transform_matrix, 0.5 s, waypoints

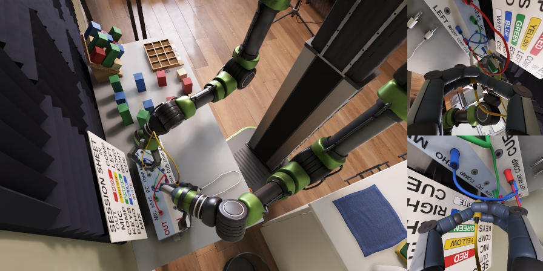R 638 -137 913, 46 41 -79, -64 77 3, 0, tips 0 -9 129, 12 2 127, -12 13 131. L 596 7 1015, 0 -62 -79, 67 -58 46, 0, tips 0 9 129, 12 -1 127, -12 -13 131. Base. Camera 679 177 1747, -32 -32 -89, -80 60 7
right matrix: -0.617 -0.636 0.464 0.638 -0.487 0.772 0.410 -0.137 -0.618 0.027 -0.786 0.913; gripper: 0.000; thumb: 0.000 -0.009 0.129; index: 0.012 0.002 0.127; middle: -0.012 0.013 0.131
left matrix: 0.739 0.674 -0.002 0.596 0.528 -0.581 -0.619 0.007 -0.418 0.456 -0.785 1.015; gripper: 0.000; thumb: 0.000 0.009 0.129; index: 0.012 -0.001 0.127; middle: -0.012 -0.013 0.131
base: 0.000 0.000 0.000

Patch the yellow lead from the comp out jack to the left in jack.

right matrix: -0.617 -0.635 0.464 0.637 -0.487 0.772 0.409 -0.137 -0.618 0.026 -0.785 0.886; thumb: 0.000 0.001 0.122; index: 0.012 0.000 0.126; middle: -0.012 0.000 0.125
left matrix: 0.609 0.787 -0.094 0.605 0.547 -0.503 -0.669 0.027 -0.574 0.356 -0.738 0.995; thumb: 0.000 0.004 0.127; index: 0.012 0.000 0.127; middle: -0.012 0.003 0.120
